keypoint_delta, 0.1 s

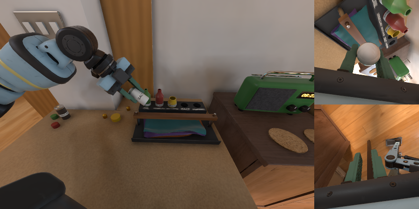R 436 312 -155, 0 100 1, -37 1 -93, 20. L -74 210 325, 56 82 14, 54 -49 69, 35. Base. Head 22 38. Camera 374, 0 62 79, 100 0 0

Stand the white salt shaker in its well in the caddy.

R500500500500500500500500500 L521496500472522477506488530 B500500500
